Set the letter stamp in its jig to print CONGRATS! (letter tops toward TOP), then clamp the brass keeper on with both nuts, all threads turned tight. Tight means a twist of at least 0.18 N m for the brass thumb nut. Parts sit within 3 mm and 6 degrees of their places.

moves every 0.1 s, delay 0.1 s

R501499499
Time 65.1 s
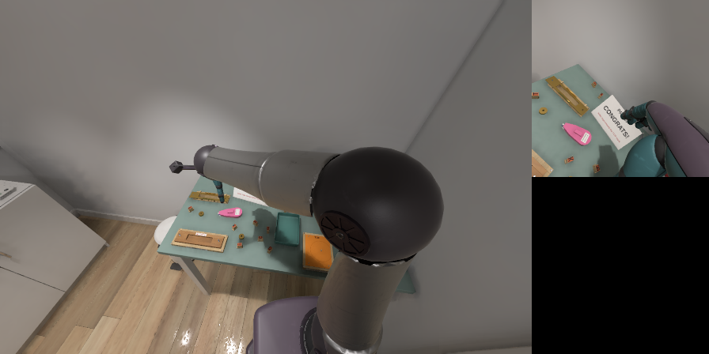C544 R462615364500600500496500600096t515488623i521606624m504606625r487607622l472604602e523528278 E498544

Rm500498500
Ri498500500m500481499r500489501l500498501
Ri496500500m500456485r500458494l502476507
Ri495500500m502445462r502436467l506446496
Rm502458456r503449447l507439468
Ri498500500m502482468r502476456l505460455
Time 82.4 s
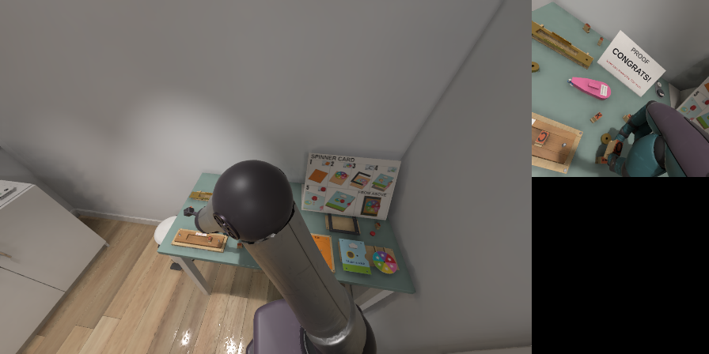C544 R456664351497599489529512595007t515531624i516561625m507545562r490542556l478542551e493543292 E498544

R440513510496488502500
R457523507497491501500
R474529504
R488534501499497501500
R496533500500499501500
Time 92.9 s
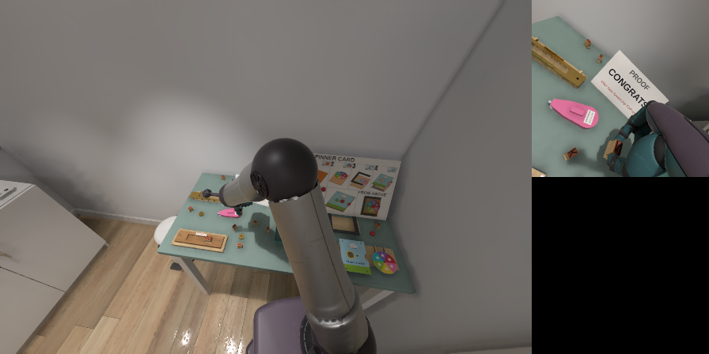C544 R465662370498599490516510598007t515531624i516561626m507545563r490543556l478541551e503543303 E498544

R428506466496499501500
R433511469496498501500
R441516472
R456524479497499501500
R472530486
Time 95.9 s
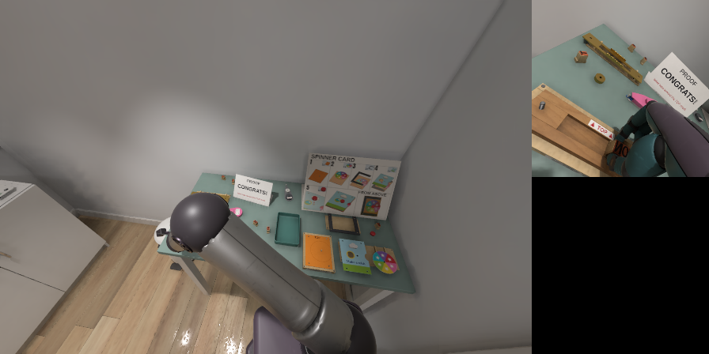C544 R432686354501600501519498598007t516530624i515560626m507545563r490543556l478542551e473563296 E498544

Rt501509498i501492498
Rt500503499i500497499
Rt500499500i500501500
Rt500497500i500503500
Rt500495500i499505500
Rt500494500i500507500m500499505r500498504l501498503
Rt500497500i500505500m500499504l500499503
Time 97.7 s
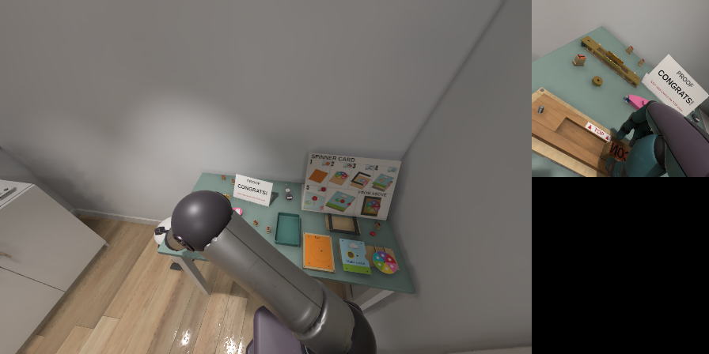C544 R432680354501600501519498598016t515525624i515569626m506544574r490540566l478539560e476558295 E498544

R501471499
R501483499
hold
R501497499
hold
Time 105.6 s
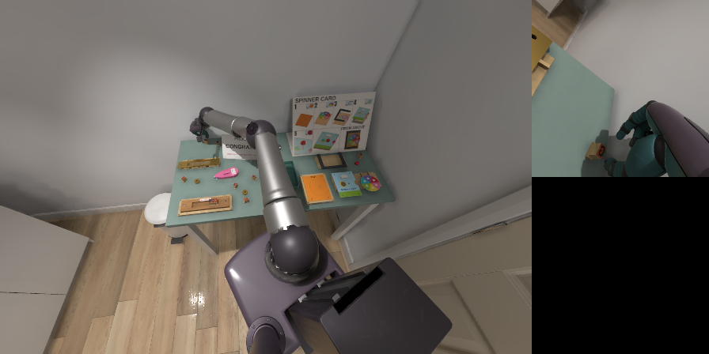C556 R412677445509593535403500525016t515525624i515569626m506544574r490540566l478539560e496601365 E468556

R503516499
R503521499
R503521499
R502516499
R501509499
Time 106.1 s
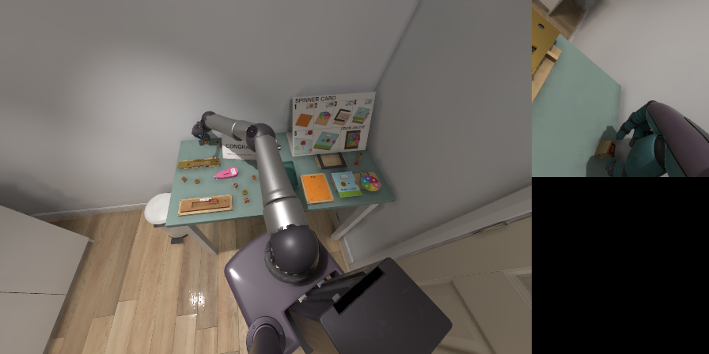C556 R413685446509593534403500525016t515525624i515569626m506544574r490540566l478539560e495606365 E468556

R501503499
hold
hold
Rt500505500i500494500
hold
Rt500505500i500494500
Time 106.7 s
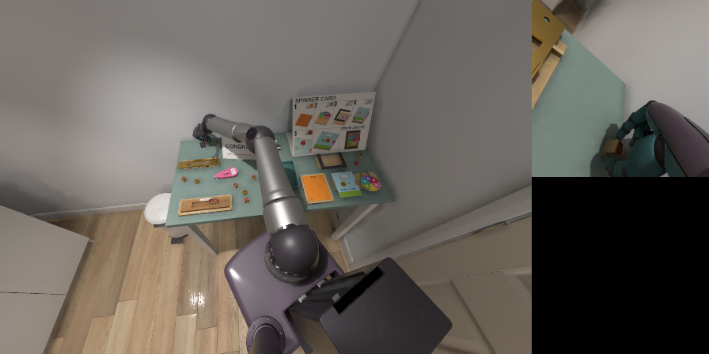C556 R413687446509593535403500525013t515527625i515566626m506544574r490540566l478539560e495607365 E468556

Rt500505500i501493500
Ri501493500
Rt500502499i500496499
Rt500507498i500493497m500500498r500500499l501501498
Rt501512496i501489495m500500497r500500497
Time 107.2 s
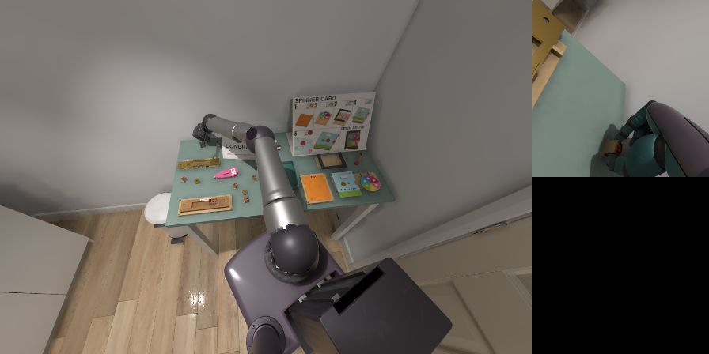C556 R413686446509593535403500525008t515529625i516561626m506544574r490540566l478539560e495607365 E468556

R501498499i502489496l501500497
R501493499t501513496i502488496m500500497r500500497l501500497
R501485499m500500497r500500497
R501472498t501512497m500500497r500500497l500500498e505486501
R501462495m500500497r500500497l500500498
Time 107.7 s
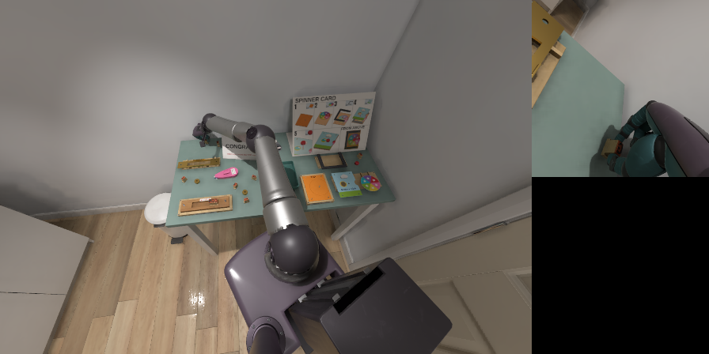C556 R413684446509593535403500525006t515531624i516561625m506544569r490540561l479540556e496604365 E468556

R503456485500504500500
R505457473500509499500m500500497r500501497l500501498
R507463454499516498500
R510471439499521497500m500500497l500501498
R513478429498525496500
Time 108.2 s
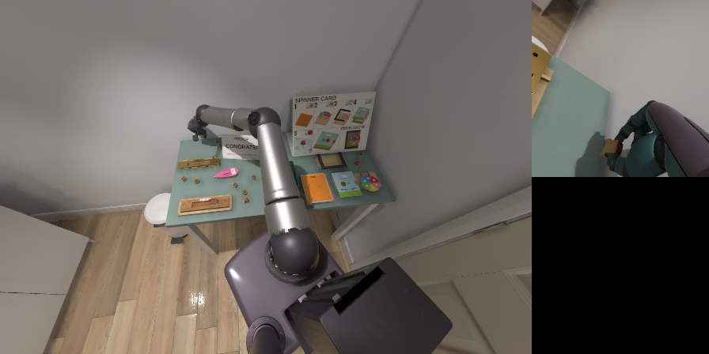C556 R414667435514593533407501535007t515531624i516561625m507544566r490541558l479540553e496576359 E468556

R516481426498527496500m500501498r500501499e454421436
R517483425497528497500
R516486424497528497500m500501499l500501499
R516490423497528497500r499501499
R515494422497528497500
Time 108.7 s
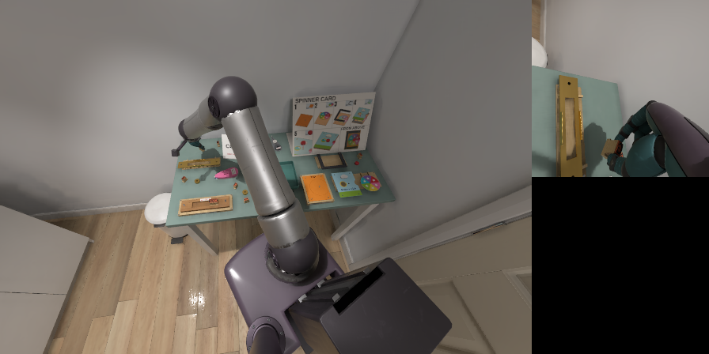C556 R422660404529593521427507568007t515531624i516561625m507545563r490542557l478541551e479548331 E468556

R515497422497528497500
R515500422496528497500e489484464
R515504423496528497500e491489470
R515508423495527497500e491493475
R514513429496525498500e488498479
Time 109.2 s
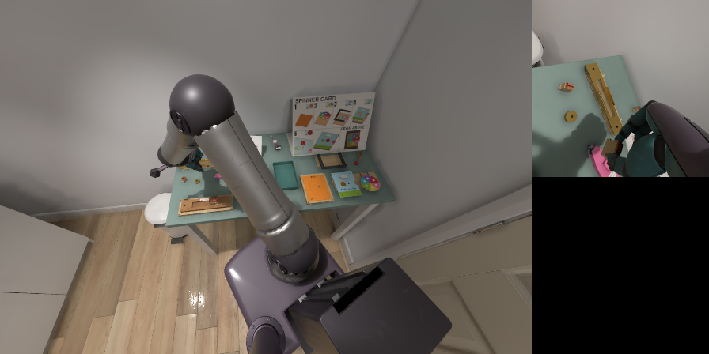C556 R428660370536593503461512591007t515531624i516561625m507545563r490542556l478542551e474540314 E468556

R512518437496522498500
R509525454497516499500
R506531469497511499500
R503535484
R502535493
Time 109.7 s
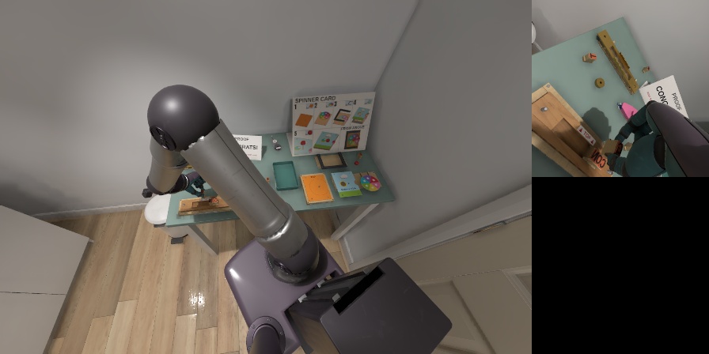C555 R432668349537592490485516598007t515531624i516561625m507545563r490542556l478542551e469542310 E468556

R501529498
R501520499
R501511500
hold
hold
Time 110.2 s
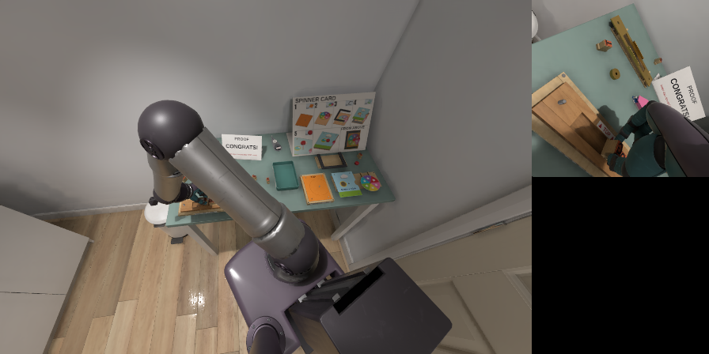C555 R433679348537592488488517598007t515531624i516561625m507545563r490542556l478542551e461549312 E468556

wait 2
R501499499
R501499500500501500500
R502500501499502500500
R503501502499503500500
R503503502
R502503502
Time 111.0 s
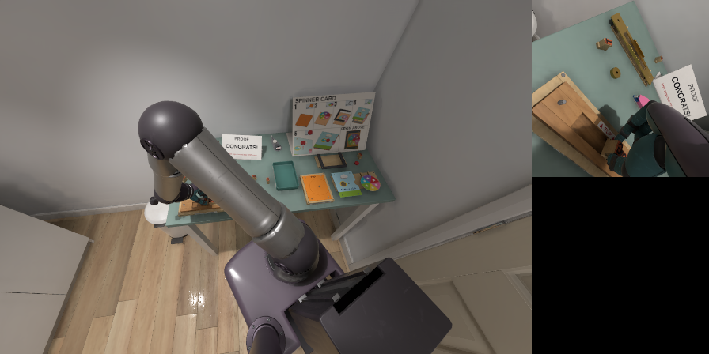C555 R433680348537592487490518598007t515531624i516561625m507545563r490542556l478542551e461549313 E468556

R501502502
R501502501502500500500
R502502499507500501500
R502503496512500501500
R504504494514500502500t502513496i502490497r500501500
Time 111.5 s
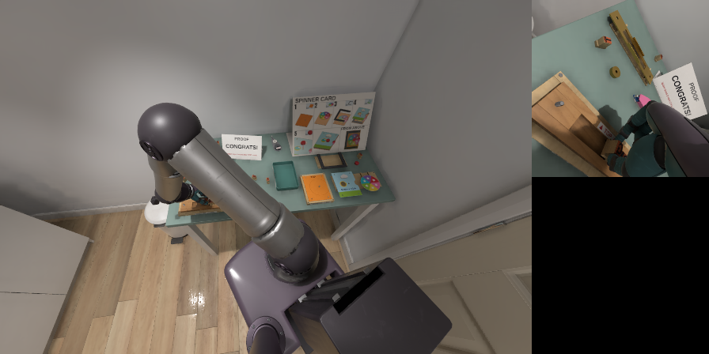C556 R433681349537592489490516598007t515530624i516560625m507545563r490542556l478542551e460550312 E468556

R504504495512500501500
R503503497
R502501498
R502500499501500500500
hold
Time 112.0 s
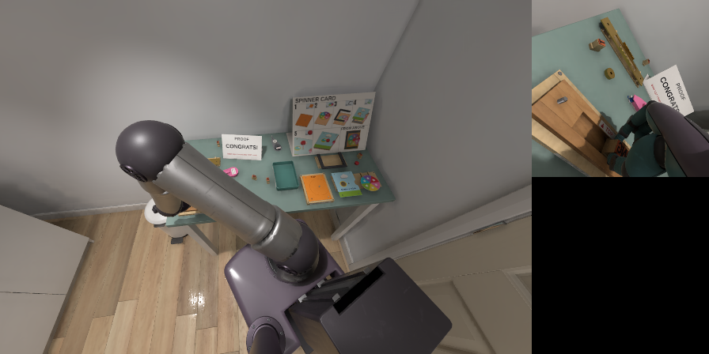C555 R434683348536593502490502600007t516531624i516561626m507545563r490543556l478542551e454552304 E468556

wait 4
R501500500
hold
hold
Rt501506499i501494499
Rt500501500i500499500
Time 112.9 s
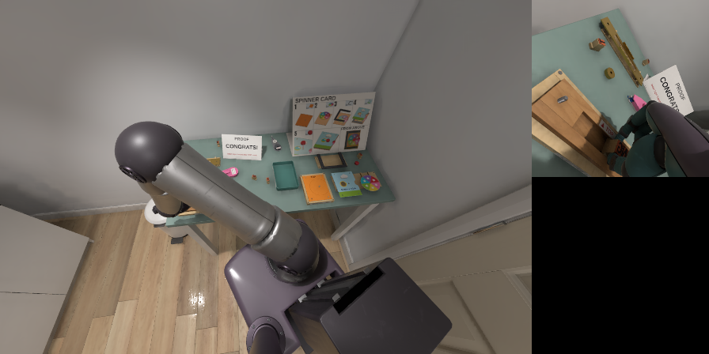C555 R434683348536593502490501600007t516531624i516561626m507545563r490543556l478542551e454552304 E468556

Rt500498500i500502500
Rt500496500i500504500
Rt500494499i500507499m500500502r500499502l500499501
Rt500495500i499506499m500498506r500500504l501497503
Rt500498500i499503499m500498507r500499504l500499504
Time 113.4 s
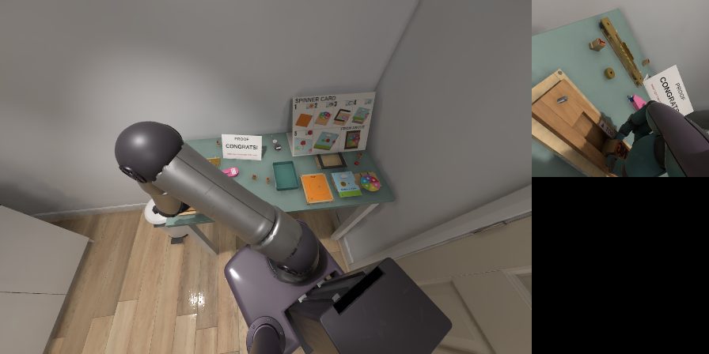C555 R434683348536593502490501600013t516527624i516566626m507545563r490543557l478542551e454552304 E468556

Rt499500500m500499508r500497504l500499503
Rr500497504l500500502
Rm500500502r500499505l500500503
Rm499500502
Rr500500502l500500503
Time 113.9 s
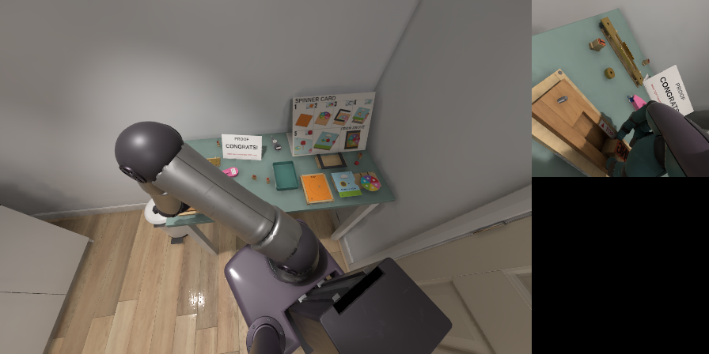C555 R434683348536593502490501600016t515525624i515569625m507544573r490540563l478539556e454552304 E468556

R502495500r500500501l501500502
R502489500e508492502
R504478502500498501500l501500501e517483501
R508467505500495502500
R520462514500489504500
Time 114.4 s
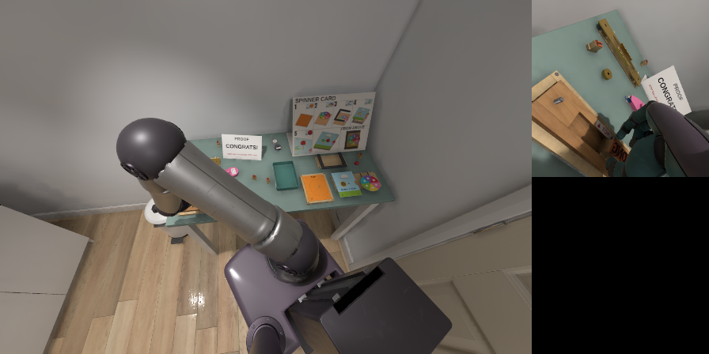C555 R434678348535594503489501599016t515525624i515569625m506543574r490540566l479540559e459547304 E468556

R536464525499480507500
R544473529498476508500
R542484526497477508500
R535492520497481506500
R530496518497483505500
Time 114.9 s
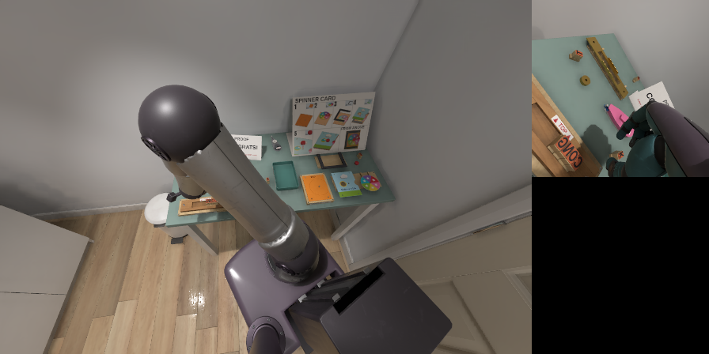C555 R447666358524597509462501592016t515525624i515569625m506543574r490540566l479540559e475535303 E468556

R530497518497484505500e541491531
R528497517497485505500e549493537
R525497516498486505500e549495536
R521499514498487504500e544499530
R520500513498488503500e544501528
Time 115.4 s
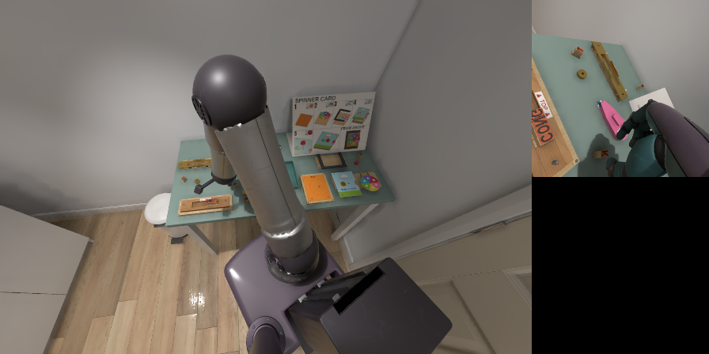C556 R458666365515598510442501582016t515525624i515569625m506543574r490540566l479540559e493532316 E468556

R520501512498489503500e550504529
R520501513497489503500e559507531
R520501513497489503500e567511531
R520500514498489503500e571516528
R523502517497487504500e578522525
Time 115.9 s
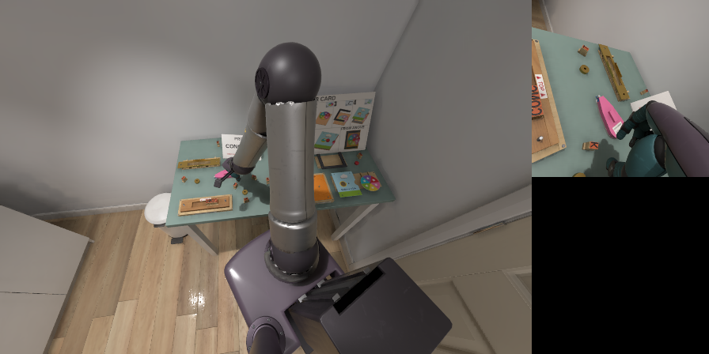C556 R466666371511599508429502571016t515525624i515569625m506543574r490540566l479540559e517536328 E468556

R528504520496485505500e582529522
R533507523495482505500
R535509525495481505500
R532516523495482505500
R527523519496485504500
